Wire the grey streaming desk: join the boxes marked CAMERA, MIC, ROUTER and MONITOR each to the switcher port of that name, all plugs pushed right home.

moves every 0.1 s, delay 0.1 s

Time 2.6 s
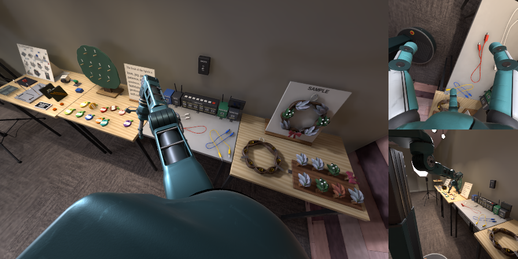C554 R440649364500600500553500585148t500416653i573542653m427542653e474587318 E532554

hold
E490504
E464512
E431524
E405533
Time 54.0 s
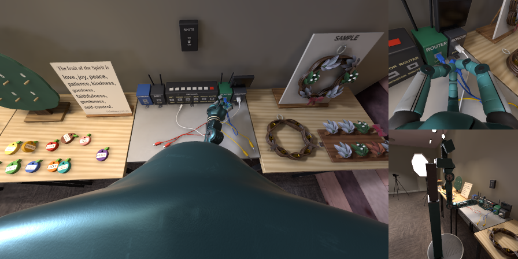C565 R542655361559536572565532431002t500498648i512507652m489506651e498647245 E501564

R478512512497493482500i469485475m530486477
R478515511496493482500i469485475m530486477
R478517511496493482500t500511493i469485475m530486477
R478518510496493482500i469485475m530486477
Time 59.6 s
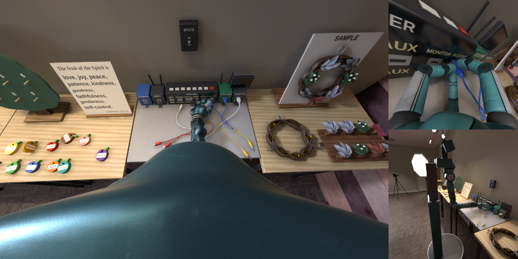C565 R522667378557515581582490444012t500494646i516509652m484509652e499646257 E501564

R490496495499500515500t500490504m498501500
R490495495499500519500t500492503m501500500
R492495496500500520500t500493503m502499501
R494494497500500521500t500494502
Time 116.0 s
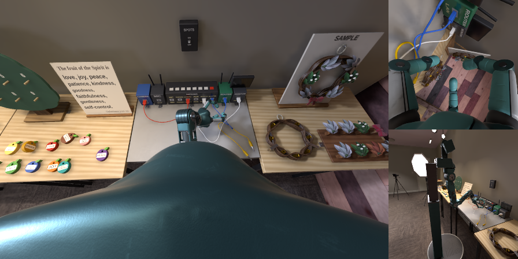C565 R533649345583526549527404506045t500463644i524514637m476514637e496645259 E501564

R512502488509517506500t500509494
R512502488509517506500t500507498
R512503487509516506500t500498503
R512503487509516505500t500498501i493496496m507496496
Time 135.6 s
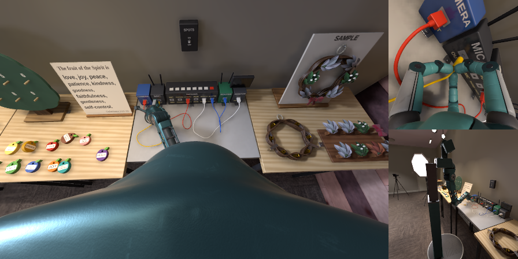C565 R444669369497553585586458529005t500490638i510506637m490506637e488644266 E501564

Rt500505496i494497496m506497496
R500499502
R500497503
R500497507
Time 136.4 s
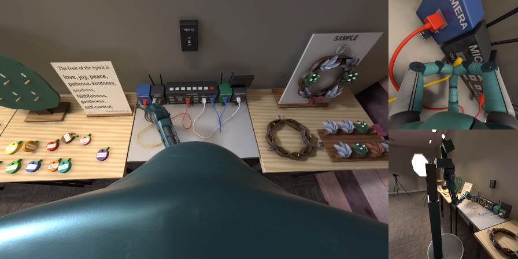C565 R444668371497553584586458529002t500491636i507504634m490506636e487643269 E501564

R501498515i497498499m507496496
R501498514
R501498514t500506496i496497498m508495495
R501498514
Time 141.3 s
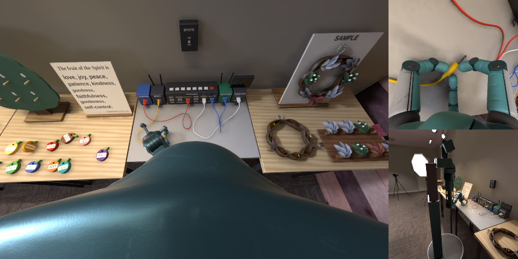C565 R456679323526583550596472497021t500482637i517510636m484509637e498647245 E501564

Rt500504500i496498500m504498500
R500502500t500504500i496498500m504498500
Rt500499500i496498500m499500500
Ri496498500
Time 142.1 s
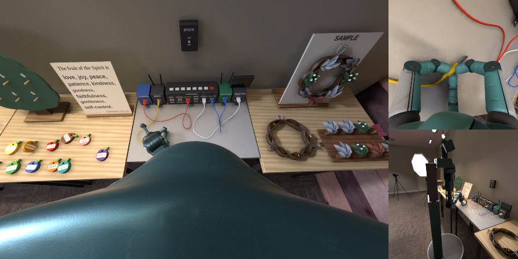C565 R456679323526583550596472497013t500485637i511506635m487508636e498647245 E501564

Rt500505497m507496496
Rm507496495
R500500500t500506496i498499500m508495495
R500493500t500507496m509495494
R500484500
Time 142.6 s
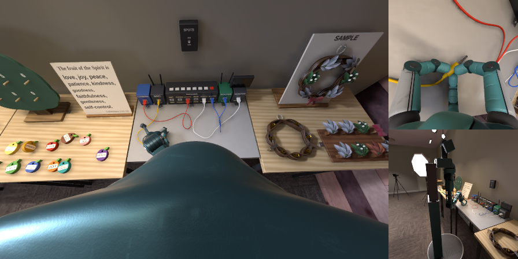C565 R456679323526583550596472497011t500485637i509505634m487507637e498647245 E501564

R499478501t500508494i498499499m510494492
R500479500
R500487500i499499500m510493492
Rm510493492
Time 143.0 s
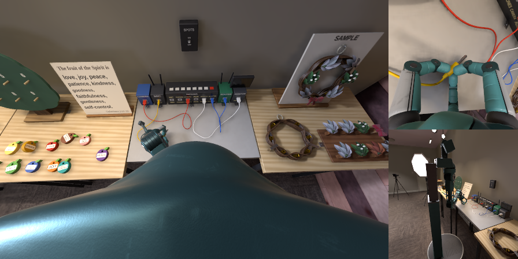C565 R456671322525583550596472497010t500485637i508505633m487508637e497647247 E501564

hold
Ri500500501m510493491
R501498503500499500500m510493491
R503490520500493500500m510493491
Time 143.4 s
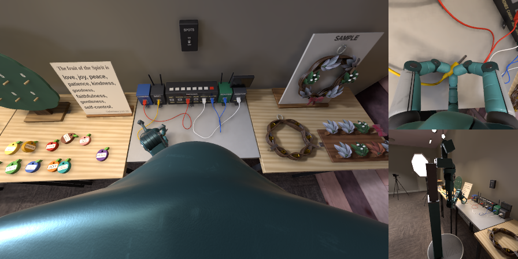C565 R456670322526583550596472497010t500485637i508504633m487508637e496647248 E501564

R506482539501488500500i501500502m510492491
R508483552501484499500t500508494m510492491
R510489555501483499500m510492491
R511496555501482499500m510492491
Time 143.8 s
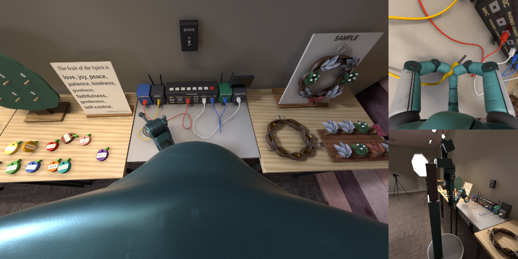C565 R458665336518582554595472511010t500485637i508505634m487508637e492646257 E501564

R512501555502482500500m510492491
R512506555503481500500m510492491
R512509550503482500500t500509493m511491489
R508507532502488500500t500510492i499499501m512490488
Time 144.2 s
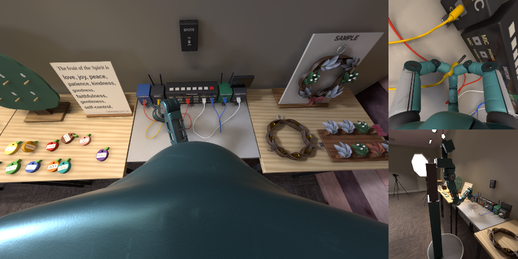C565 R462665359504581558589471534010t500485637i508505634m487508637e491642274 E501564

R503502512t500511491i498499500m513489487
Rt500509493i500500502m512490489
Rt500508494i501501502m510491491
Rm510491491
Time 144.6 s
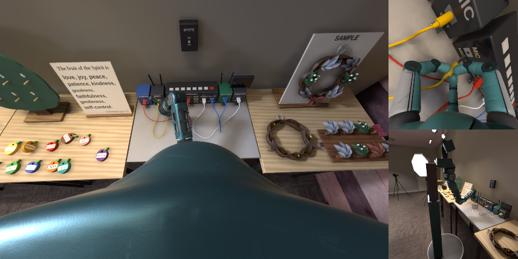C565 R464667367498580560585470543010t500485637i508505634m487508637e492639279 E501564

Rm510491490
Rt500509493m510491490
R499501503503500500500m510491490
R499502506509501500500m510491490
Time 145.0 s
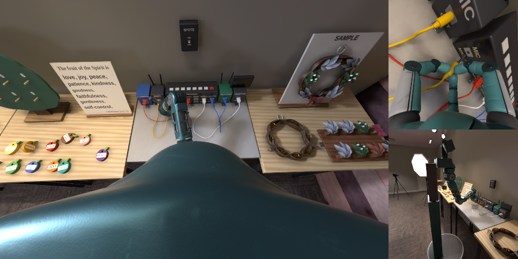C565 R464667367498580560585470543010t500485637i509505635m487508637e491639279 E501564

R499503507510501500500t500508494m510491490
R501503506m510491490
R502503505502500500500m510491490
R501501504t500509493m510491489
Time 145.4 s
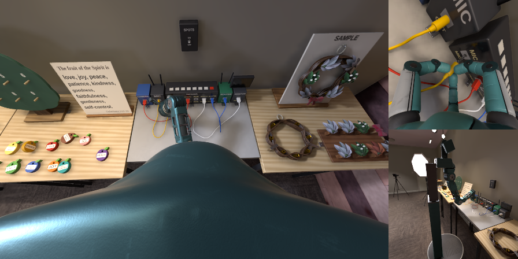C565 R464668370499574568586466539010t500485637i509505635m487508637e492641276 E501564

R500500503m510491489
R499499503t500508494m510491490
R500500503m510491490
R500500502m510491490
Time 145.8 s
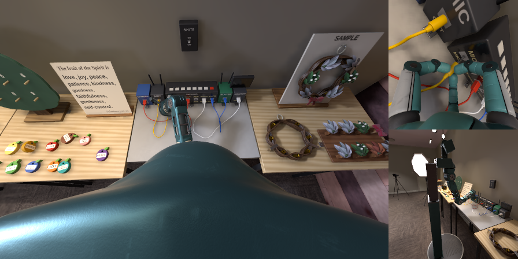C565 R464668371499573568586466539011t500485637i509505635m487508637e492640277 E501564

Rt500509493m510491490
Rm510491490
Rm510491490
R500500501501500501500t500508494m510491490
R500499504504500501500m510491490
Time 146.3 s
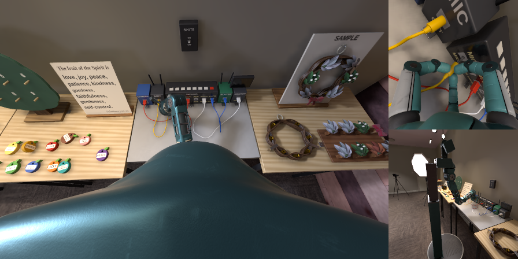C565 R464668372499573568586466539011t500485637i509505635m487508637e492640277 E501564

R500499506506500501500m510491490
R500499506506500500500m510491490
R500499506505500500500t500509493m511490490
R500499504503500500500t500510493i498499499m511490489
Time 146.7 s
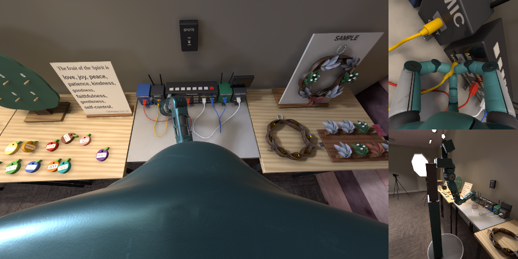C565 R464667373498569573586464536011t500485636i510506636m487507636e492641276 E501564

Ri496498498m512489489
R500499501t500510492i496498497m513489488
Ri496498498m513489488
R500500501t500505496i498499499m507494494
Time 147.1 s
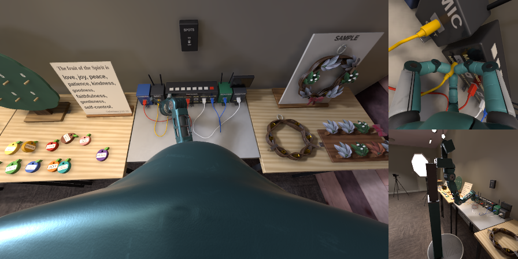C565 R464667374498567574586463535010t500485636i509505635m487507636e492641275 E501564

R500501501t500500501i500500501m501500500
Rt500499500i501501500m499500500
R500501500499500500500t500498500i502501501m498501500
R500502497502500500500t500498499i503502500
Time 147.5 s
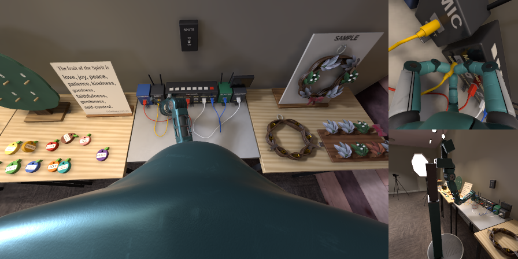C565 R464667374498567575586463535012t500484637i509505635m486508637e492641276 E501564

R500503492507500500500t500497499i503502500m498501499
R500505487511499500500t500498500m498501500
R500504486512499500500
R501503489510500500500i503502500m500500501
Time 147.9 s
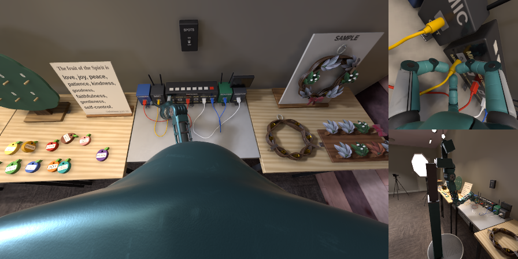C565 R464669371497559581586460532018t500481636i512507635m484509636e493643269 E501564

hold
R500501499i503502501
hold
hold
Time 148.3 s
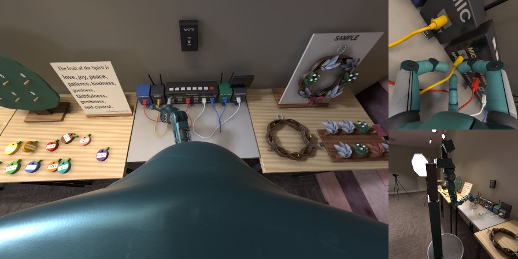C565 R464669369498553585586457529020t500481636i515509636m484509637e494645262 E501564

R500500500t500505500i496498500m505497499
hold
R500500501t500505500
Rt500504500i501500500m504498500
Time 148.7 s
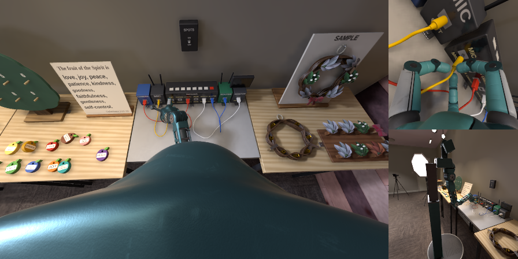C565 R464669369498553585586458529012t500485636i513508636m488507636e494645263 E501564

Rt500504500m504498500
Rt500504500i501501500m504498500
Rt500504500m504498500
Rt500500499i499499500m501500500
Rt500506496i492495495m508495494
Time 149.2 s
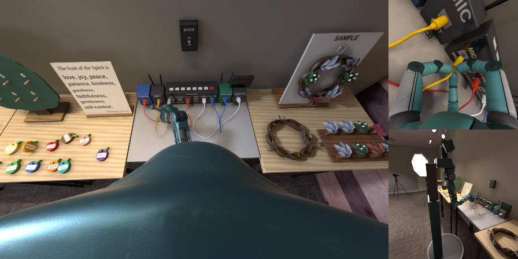C565 R464669369498553585586458529008t500489637i514508636m491505637e494645263 E501564

R500498503t500511491i485491489m515491487
R500497505t500514489i483490485m518490483
R500496508t500511491i489494492m515491487
R500498511t500509494i494497497m512493491
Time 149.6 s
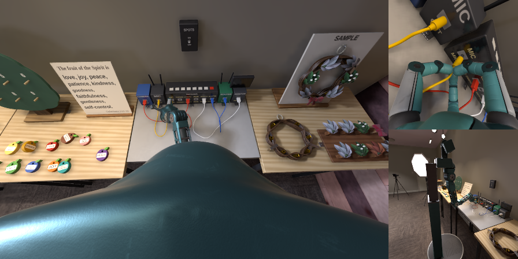C565 R464668370498553584586458529001t500490636i507504631m492504636e494645263 E501564

R500498514
R500498516m512493491
R500498516t500510494i495497498m513493490
R500497514t500510493i494497497m514492489
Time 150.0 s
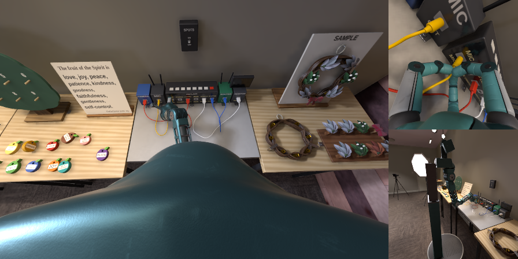C565 R464668373498554584586458529000t500490636i505503630m492504636e494644267 E501564

R500496515
R500496518
Rt500511493i493496497m515491488
hold
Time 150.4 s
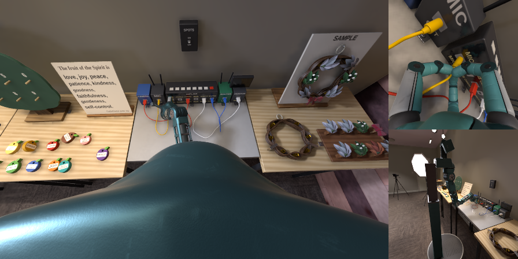C565 R464669375497555584586458530000t500490635i505503629m492505635e493644270 E501564

Rt500512492i493496497m517490487
hold
R500496515t500513492m517490486
R500499508501500500500t500505495i499499500m509495491
R500501500500500500500t500491501i512507506m494504499
R500501499t500483502i518511507m483510501
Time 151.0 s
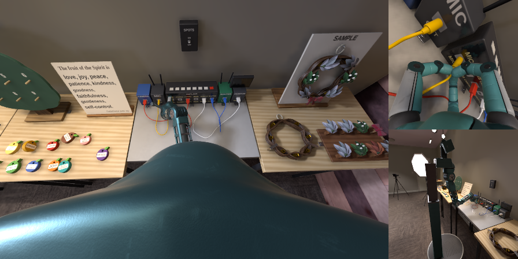C565 R464669374497554584586458530000t500490635i505503629m492505635e493644269 E501564

Rt500480503i521512507m481511501
R500500499t500485503
Rm493504500
Rm498501501
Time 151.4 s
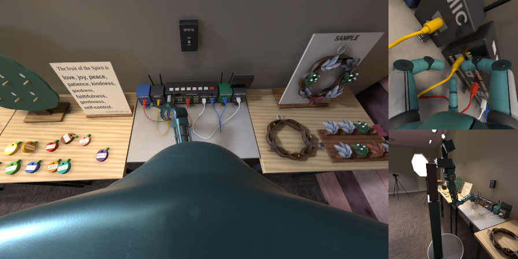C565 R464669373497555584586458530040t500471638i524514636m475514636e494644267 E501564

R500499499t500500499
R500494491t500501498
R501487482
R501475478
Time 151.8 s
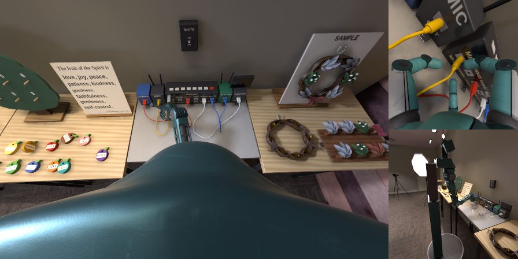C565 R464668371497555584586458530046t500469637i527515636m473516637e494644265 E501564

R501466478
R500464475
R501468470
R501470466
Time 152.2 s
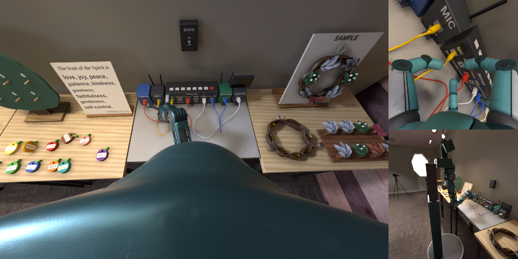C565 R464656362497555584586458530045t500469637i527515636m473516637e494645261 E501564

R501472467
R501482479
hold
hold
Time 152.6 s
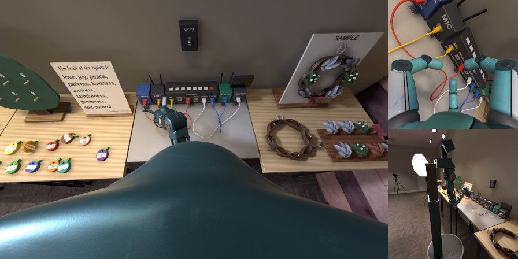C565 R465645350497555584586458530045t500469637i527515636m473516637e495646256 E501564

hold
hold
R500499499
hold
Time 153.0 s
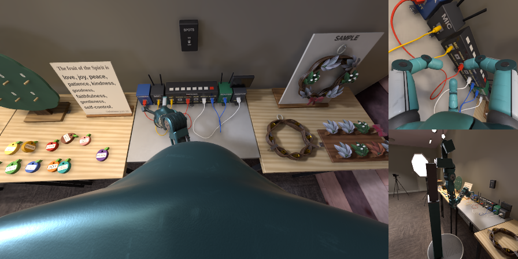C565 R465645350497555584586458530045t500469637i527515636m473516637e495646256 E501564

hold
hold
hold
hold
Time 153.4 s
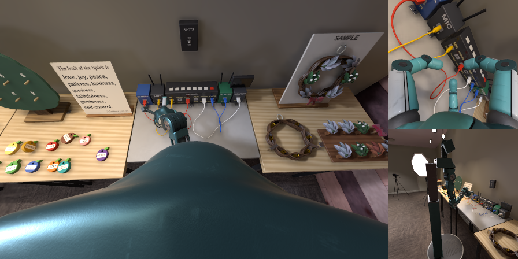C565 R465645350497555584586458530045t500469637i527515636m473516637e495646256 E501564

hold
hold
hold
hold
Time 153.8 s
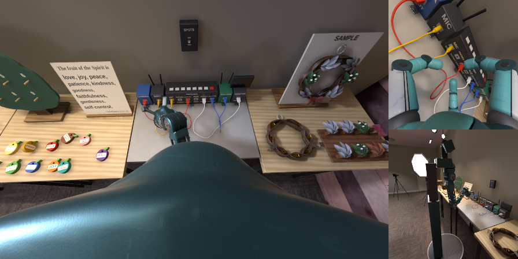C565 R465645350497555584586458530045t500469637i527515636m473516637e495646256 E501564

done
